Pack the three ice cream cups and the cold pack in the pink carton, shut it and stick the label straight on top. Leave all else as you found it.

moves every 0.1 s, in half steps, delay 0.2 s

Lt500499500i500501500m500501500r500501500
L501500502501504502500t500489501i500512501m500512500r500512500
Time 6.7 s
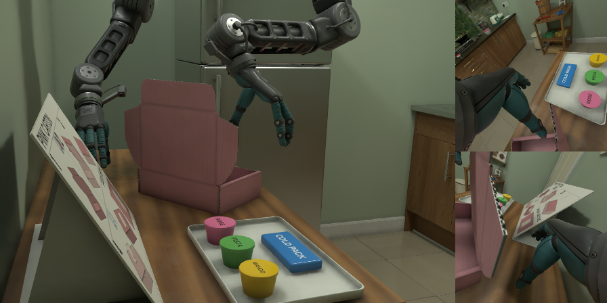C513 R430569509521597485514482403096t515488623i521606624m504606625r487607622e430474609 L515547489487599490407491534096t515512623i521394624m504394625r487393622e567490561

L504502505505510506500i500513501
L510504507509520511500t500492501i500507501m500512500r500512500
L515504509513526514500t500494500i500504500m500505500r500505500
L515504509514532516500t500495501m500501500r500503500
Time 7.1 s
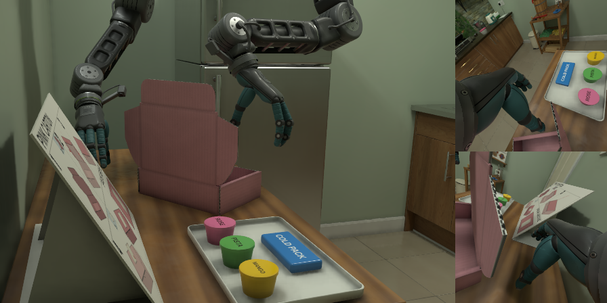C513 R430569509521597485514482403096t515488623i521606624m504606625r487607622e430474609 L516547489484598493409488539082t515502624i521406625m504404625r487404622e568490562

L514504511515532517500t500487501i500508500m500501500
L514504511515532519500t500496500i500501500m500502500
L514504511515532519500t500490500i500504501m500505500
L513506509515532517500t500506499i500497500m500501500
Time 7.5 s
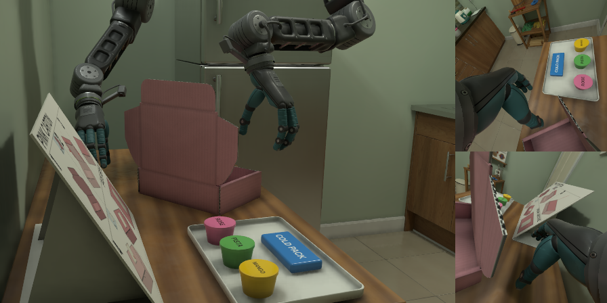C513 R430569509521597485514482403096t515488623i521606624m504606625r487607622e430474609 L518548492473596508421473555069t515494625i521411626m504408625r488408622e577489564

L513506509516532517500m500499500e539484498
L518508516513532518500
L526508523510532522500t500503500
L530512532507530525500
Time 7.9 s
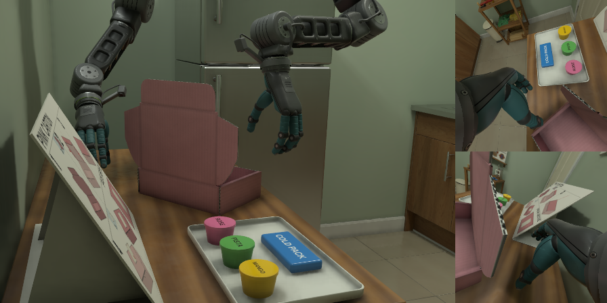C513 R430569509521597485514482403096t515488623i521606624m504606625r487607622e430474609 L520549495465590525440458568072t515496624i521409626m504409625r488408622e585486565

L530512532507530525500
L530512532507530525500
L530512532505530526500
L536514541502526528500
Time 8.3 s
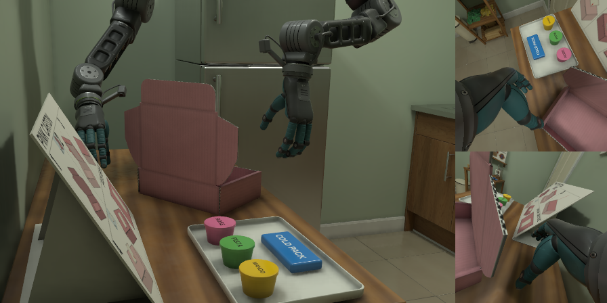C513 R430569509521597485514482403096t515488623i521606624m504606625r487607622e430474609 L526551502458582538464446576074t515498625i521409626m504409625r488408622e595483570

L543518551496524530500
L550520561491520533500
L553520563488516532500
L559522572483508530500
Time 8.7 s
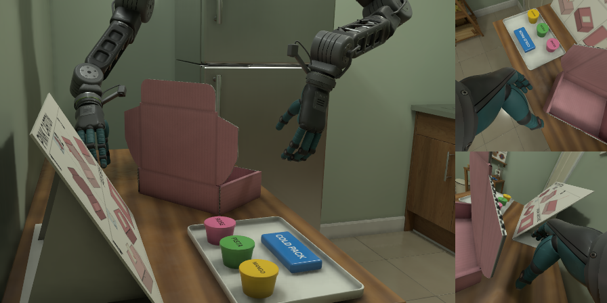C513 R430569509521597485514482403096t515488623i521606624m504606625r487607622e430474609 L533554511450573547490441580074t515498625i521409626m504409625r488408622e604479578

L566526582478502528500
L573528592474492521500e550442589
L574526594472484511500
L571524593472480502500
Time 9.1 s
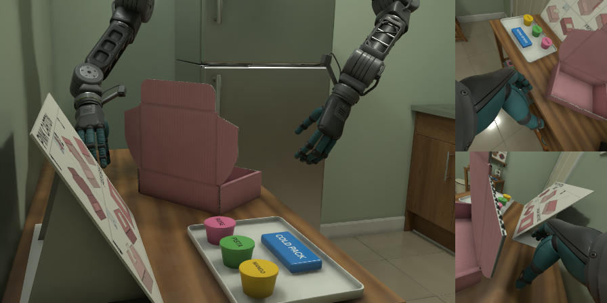C513 R430569509521597486514482403096t515488623i521606624m504606625r487607622e430474609 L545558526438568540505452588074t515498625i521409626m504409625r487408622e615471594

L568524594475476494500
L565524589477474489500
L560520582478476486500e501456564
L553518577479478483500e488472569
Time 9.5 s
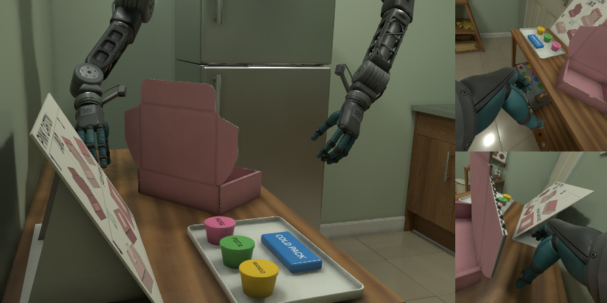C513 R430569509521597485514482403096t515488623i521606624m504606625r487607622e430474609 L560564544434573518491470595074t515498625i521409626m504409625r487408622e622458610

L550518576482476480500e481480568
L546518567483476477500e481484555
L538514553486474474500e480492547
L526510541488476475500
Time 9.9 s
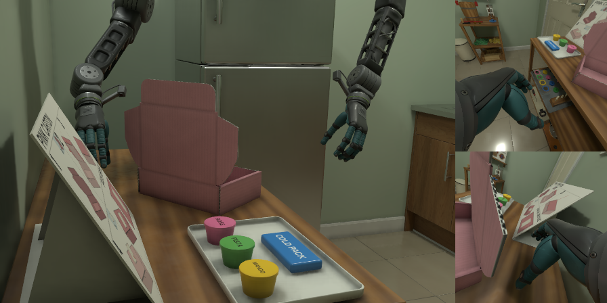C513 R430569509521597485514482403096t515488623i521606624m504606625r487607622e430474609 L571567559443582496472486595074t515498625i521409626m504409625r487408622e621451623

L517508532493480479500
L511506519493486485500
hold
L501502502
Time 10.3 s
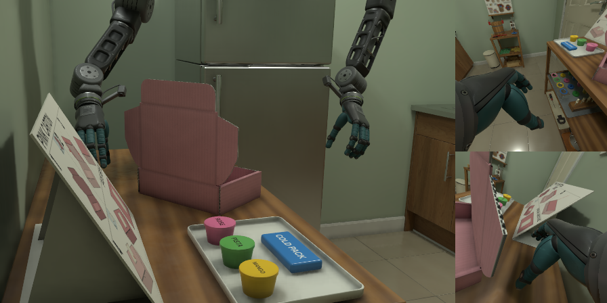C513 R430569509521597485514482403096t515488623i521606624m504606625r487607622e430474609 L577570566459589482457498590074t515498625i521409626m504409625r487408622e618450631

hold
hold
B500500499
B501500495
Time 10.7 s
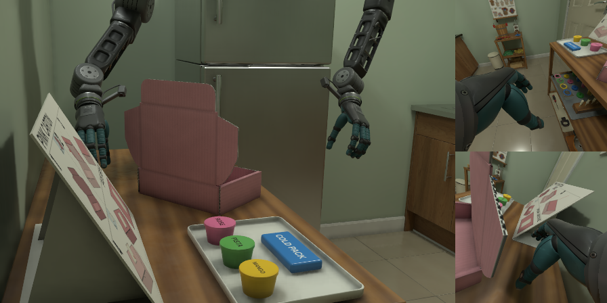C513 R430569509521597485514482403096t515488623i521606624m504606625r487607622e430474609 L578570566461590480455500590074t515498625i521409626m504409625r487408622e617451632

B502500488
B504500480
B506500472
B508500465
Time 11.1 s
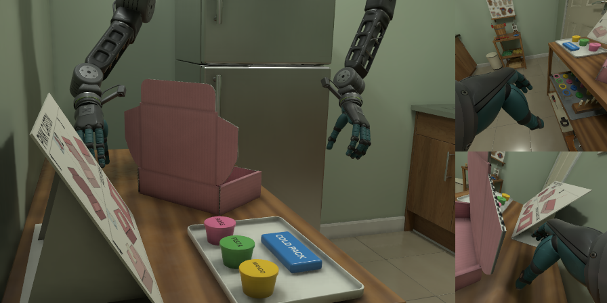C513 R428569510520597485512482402096t515488623i521606624m504606625r487607622e430474609 L577570564460590481457500590074t515498625i521409626m504409625r487408622e617451630

B509500458
B511501452
B512502446
B514502440
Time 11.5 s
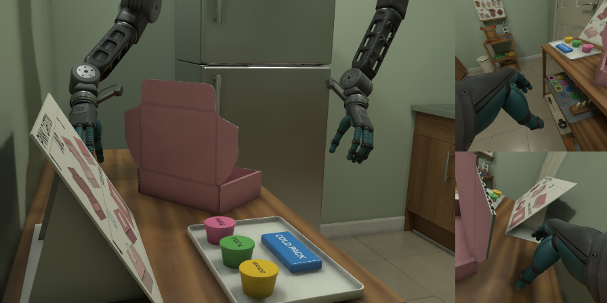C513 R422569514519597483502482402096t515488623i521606624m504606625r487607622e434474612 L576570552459590485467500594074t515498625i521409626m504409625r487408622e622451615

B515502434
B517504428
B518505424
B520506420
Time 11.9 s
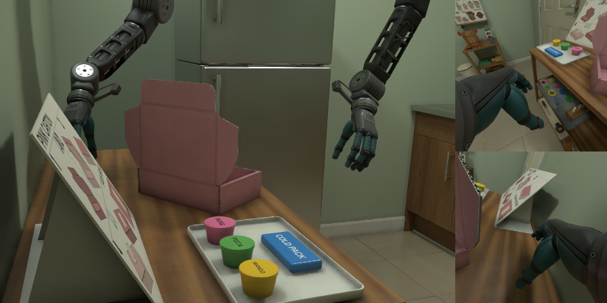C513 R413568522515597480484482403096t515488623i521606624m504606625r487607622e442474617 L572570533457590493484500599074t515498625i521409626m504409625r487408622e628451589

B520508418
B520510415
B521511413
B521512411
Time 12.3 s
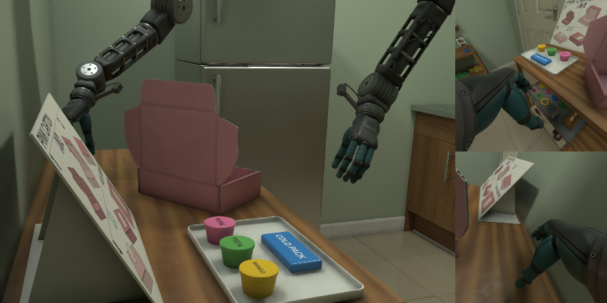C513 R407568534510597477463482409096t515488623i521606624m504606625r487607622e455474620 L564570509456590503507500600074t515498625i521409626m504409625r487408622e631451551

B520514410
B519516410
B518517410
B517517412
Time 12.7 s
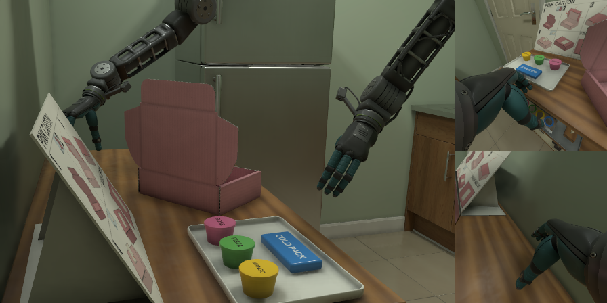C513 R405568548504597475441482421096t515488623i521606624m504606625r487607622e473474620 L551570485458590514532500595074t515498625i521409626m504409625r487408622e626451509

B515517414
B513517416
B511517419
B509517423
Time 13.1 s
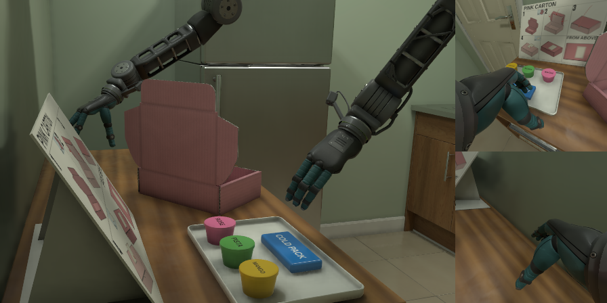C513 R409568563498597475423482438096t515488623i521606624m504606625r487607622e493474615 L535570466463590524554500584074t515498625i521409626m504409625r487408622e613451470

B508516427
B507515432
B505514437
B504513443
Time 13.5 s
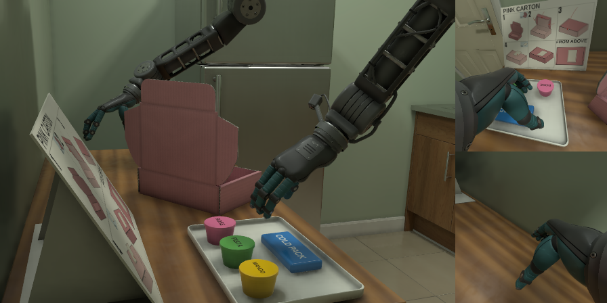C513 R418569576493597476412482456096t515488623i521606624m504606625r487607622e511474609 L519570454469590531571500570074t515498625i521409626m504409625r487408622e596451441

B503511449
B502509456
B501508463
B501506470
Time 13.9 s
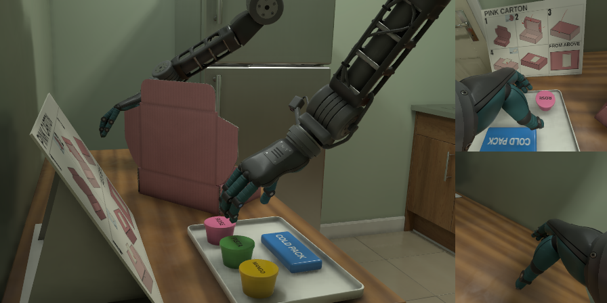C513 R426568585489597477406482470096t515488623i521606624m504606625r487607622e524474602 L507570448474590536581500558074t515498625i521409626m504409625r487408622e580451422

B501505477
B500503485
B500502492
hold
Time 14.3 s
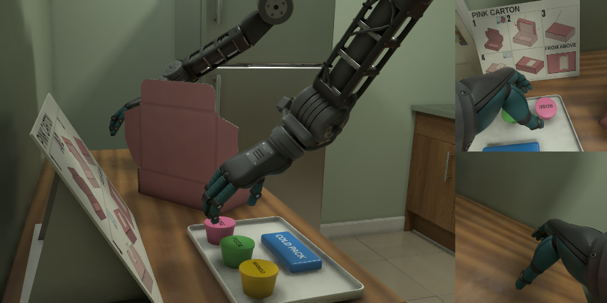C513 R431568589487597478404482478096t515488623i521606624m504606625r487607622e531474598 L501570446477590538586500552074t515498625i521409626m504409625r487408622e571451413

hold
hold
L495514509
L489528514
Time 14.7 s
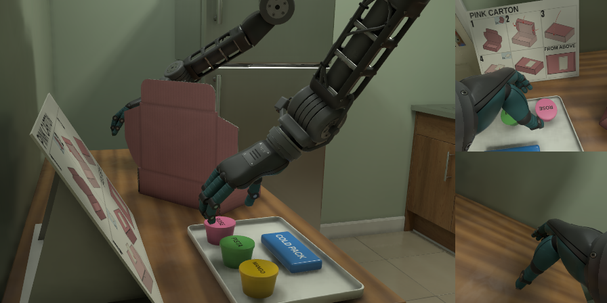C513 R432569589487597478404482479096t515488623i521606624m504606625r487607622e532474597 L501570446478590538586500551074t515498625i521409626m504409625r487408622e569451412

L484540523
L485542525
L486542522
L489538518t500495500i500505500m500506500r500506500
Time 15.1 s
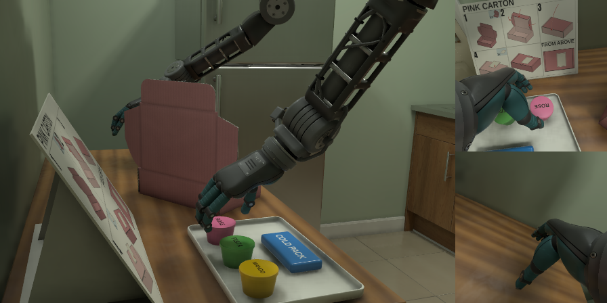C513 R432569589487597478404482479096t515488623i521606624m504606625r487607622e532474597 L498576449477590538586500551074t515498625i521409626m504409625r487408622e569456416

L491534515t500489500i500511500m500512500r500512500
L492530512t500489500m500512500r500512500
L494518507t500490500i500511500m500512500r500512500
Lt500491500i500504500m500505500r500505500
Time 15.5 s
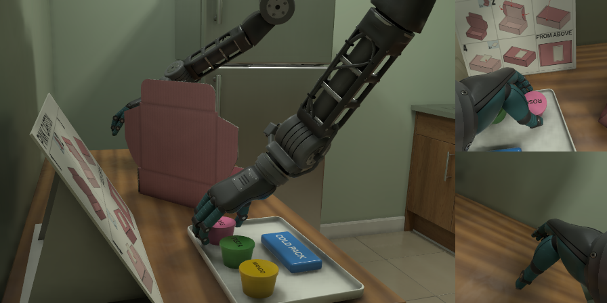C513 R432569589487597479404482479096t515488623i521606624m504606625r487607622e532474597 L496584453477590538586500551060t515491625i521416626m504416625r488416622e568464422

Lt500498500i500505500m500505500r500505500
Lt500499499m500501499r500505500
Lt500491499i500507499m500504499
Lt501481497i500510498m500506498
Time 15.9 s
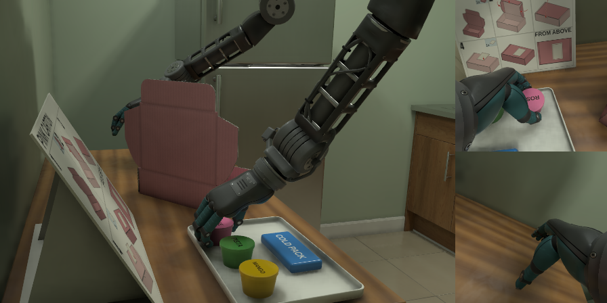C513 R432569589487597478404482479096t515488623i521606624m504606625r487607622e532474597 L496585454477590538586500551048t515486625i521423626m504423626r488424622e567466423

L500496500t501479497i500511498
L500476500t502478496i499513498m500509499r500503500
L503452501
L513434509500498500500
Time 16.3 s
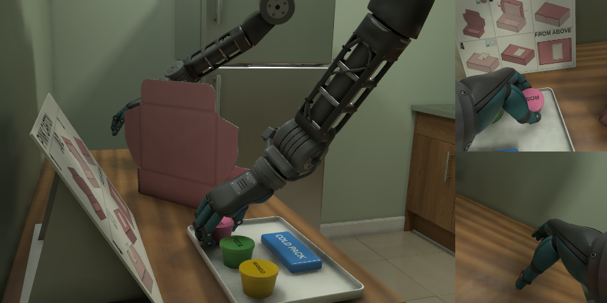C513 R432569589487597478404482479096t515488623i521606624m504606625r487607622e532474597 L496584454477590538586500551045t515484624i521424625m504424625r488428622e568466423

L525428521m501509498
L548440546500494500500
L568458566500490500500
L583474580500488500500
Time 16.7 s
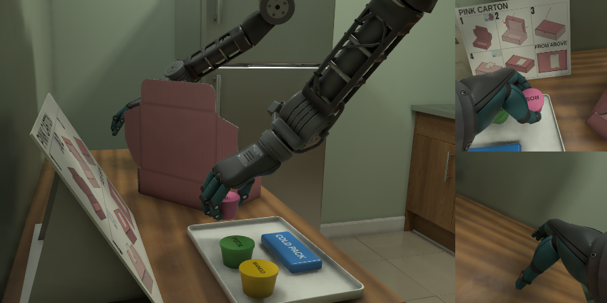C513 R432569589487597478404482479096t515488623i521606624m504606625r487607622e532474597 L499571457477590537585500552045t516484624i521424626m504424626r488431622e572457419

L585480584500488500500e533494533
L578484587500488500500
L565484593500486500500
L539486603500484500500
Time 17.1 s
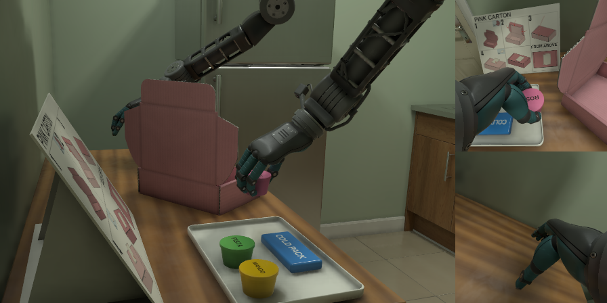C513 R432569589487597478404482479096t515488623i521606624m504606625r487607622e532474597 L516566472474590535581500559045t516484624i521424626m504424626r488431622e579453423

L509488610500484500500
L469492605501484502500
L441496597502484499500
L419500582502486499500
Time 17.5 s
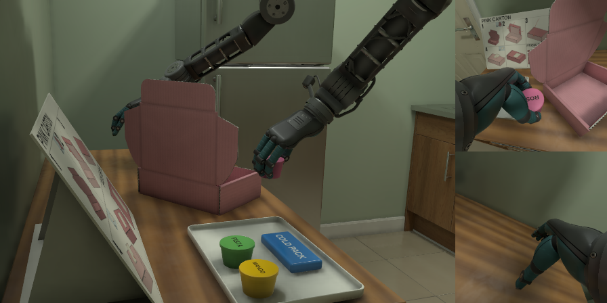C513 R432569589487597478404482479096t515488623i521606624m504606625r487607622e532474597 L521563493470590532574500568045t516484624i521424626m504424626r488431622e586456437

L409502575500488500500
L404502569500490500500t500479495
L404502569500490500500e464554585
L403502567500488500500e454552583
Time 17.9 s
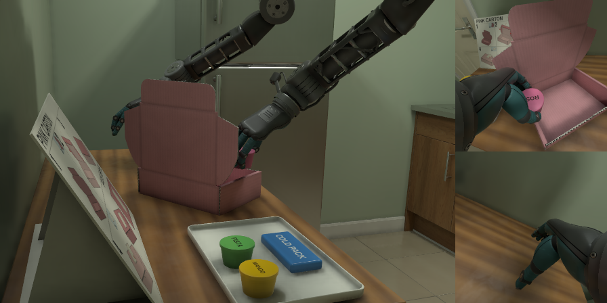C513 R432569589487597478404482479096t515488623i521606624m504606625r487607622e532474597 L505563510467590529567500575045t516484624i521424626m504424626r488431622e586466456

L402502565500488500500
L403502567500488500500
L408502562500490500500
L423500553502492499500
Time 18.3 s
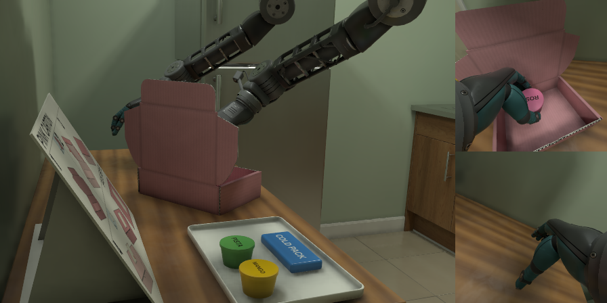C513 R432568589487597479404482479096t515488623i521606624m504606625r487607622e532474597 L485564523465590526560500580045t515484624i521424626m504424626r488431622e577477474

L445500539502494499500
L472500520
L490500507
hold
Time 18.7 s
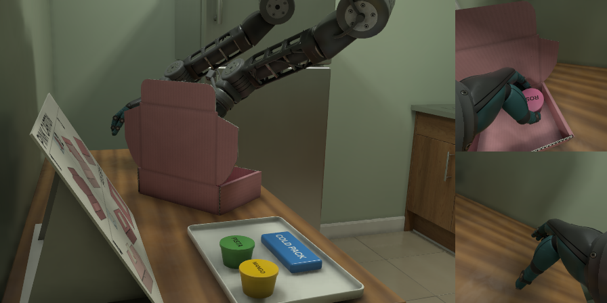C513 R432569589487597479404482479096t515488623i521606624m504606625r487607622e532474597 L471564533464590525556500583045t515484624i521424626m504424626r488431622e566482489

hold
L496522502
L493546503500502500500
L490564502
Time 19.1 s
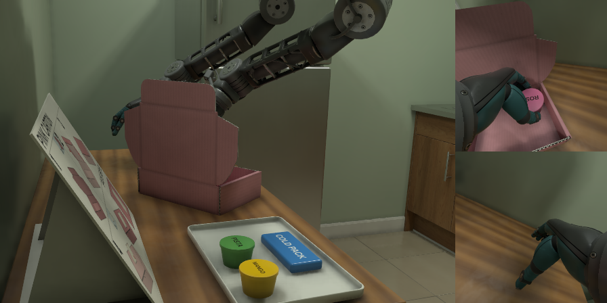C513 R432569589487597478404482479096t515488623i521606624m504606625r487607622e532474597 L470565533464590525556499583045t515484624i521424626m504424626r488431622e565483490

L489568501500504500500
L493560499
L495548498t501484498i500510498m500507498
L497540499500500500500t500495500i500503500m500503500e468514497
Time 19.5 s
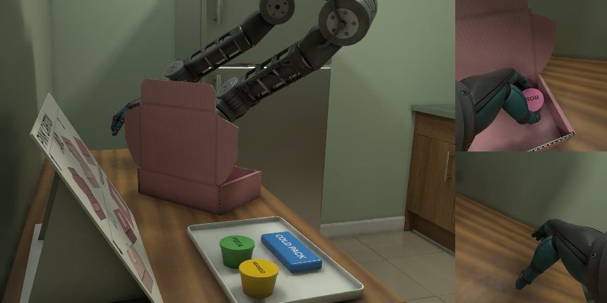C513 R432569589487597479404482479096t515488623i521606624m504606625r487607622e532474597 L468578534464590525558500582045t515484624i521424626m504424626r488431622e558486490

L497534499t500501500i500499500m500499500r500499500e467516491
L497520497t500503500i500496500m500496500r500496500e478512490
L500508500t500504500i500495500m500494500r500494500
Lt500515499i500483499m500485499r500479500
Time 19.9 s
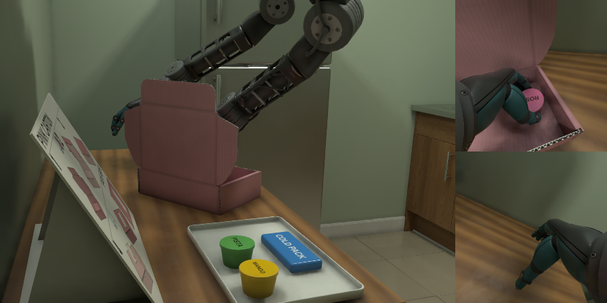C513 R432569589487597478404482479096t515488623i521606624m504606625r487607622e532474597 L467585534464590525558500582048t515486624i521423626m504423626r488430622e551489490

Lt500512500i500487500r500479500
Lt500508500m500491499r500480499
Lr500486499
Lr500491499
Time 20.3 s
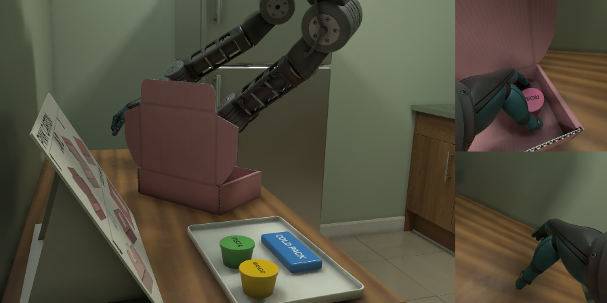C513 R432569589487597478404482479096t515488623i521606624m504606625r487607622e532474597 L468586534464590525558500582074t515498624i521409625m504409625r488412622e550490489

Lt501499500r499500500
L500494500r500505501
L501474502r500506501
L506450504
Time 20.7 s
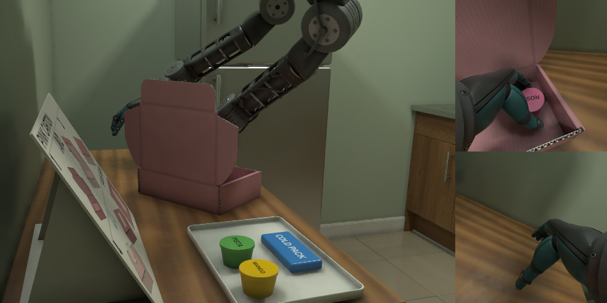C513 R432569589487597478404482479096t515488623i521606624m504606625r487607622e532474597 L468586534464590525558500582075t515498624i521408626m504408625r487403621e550490489

L512428503r500502500
L523422498
L550438479500504500500
L578462460500508500500
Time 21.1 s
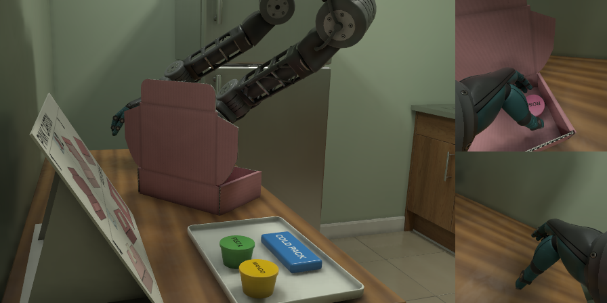C513 R432569589487597478404482479096t515488623i521606624m504606625r487607622e532474597 L469575534464590525558500582075t515498624i521408626m504408625r488408622e556487489

L596482445498510501500e570468422
L598490444498508501500e561466417
L597496442500508500500
L599496443500508500500
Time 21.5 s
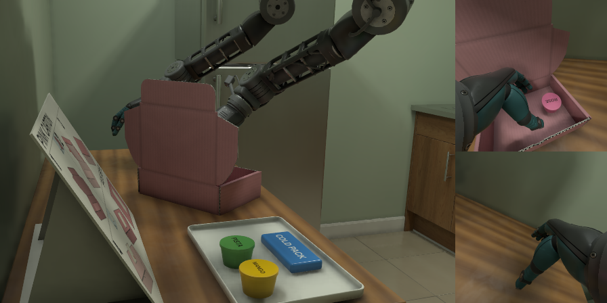C513 R432569589487597478404482479096t515488623i521606624m504606625r487607622e532474597 L485567526466590527562500579075t515498624i521408626m504408625r488408622e571481479

L599496443500510500500
L599494441500510500500
L595494439500508500500
L593496433500508500500
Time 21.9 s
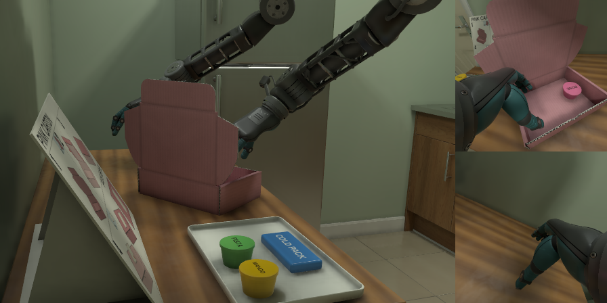C513 R432569589487597478404482479096t515488623i521606624m504606625r487607622e532474597 L505566515468590529567500575075t515498624i521408626m504408625r488408622e581472463

L581496423500510500500
L569498411498512501500
L549500400498512501500e487458409
L530504394500510500500
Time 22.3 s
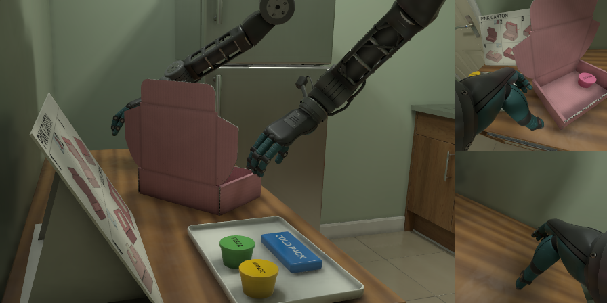C513 R432569589487597478404482479096t515488623i521606624m504606625r487607622e532474597 L523565500470590531572500570075t515498624i521408626m504408625r488408622e586462446

L505506387500510500500
L490508388499510498500
L474508391499510498500
L463508391500510500500
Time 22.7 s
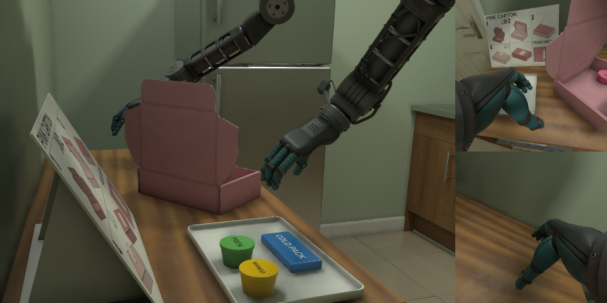C513 R432569589487597478404482479096t515488623i521606624m504606625r487607622e532474597 L528566478472590533577500564075t515498624i521408626m504408625r488408622e582454429

L460508393498510501500
L460508393498508501500
L460510393500508500500
L457510392500508500500
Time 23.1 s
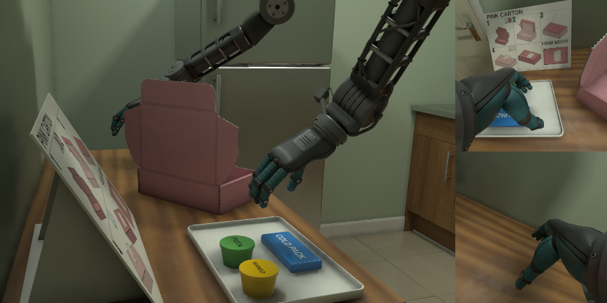C513 R432569589487597478404482479096t515488623i521606624m504606625r487607622e532474597 L521567456475590534581500558075t515498624i521408626m504408625r488408622e575448416

L458508394499508498500
L461508401499508498500
L471506419500506500500
L479506441500504500500
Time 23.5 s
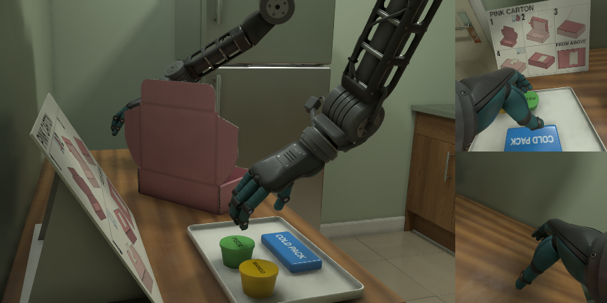C513 R432569589487597478404482479096t515488623i521606624m504606625r487607622e532474597 L512569435478591536584500554075t515498624i521408626m504408625r488408622e568444408

L490504469
hold
hold
hold
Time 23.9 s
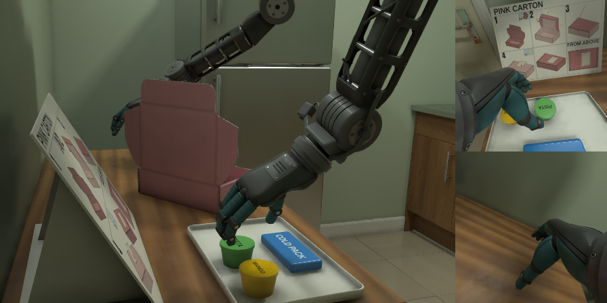C513 R432569589487597478404482479096t515488623i521606624m504606625r487607622e532474597 L508570424479591537586499551075t515498624i521408626m504408625r488408622e564443405

hold
L495514509
L491528515
L488540521
L488544521
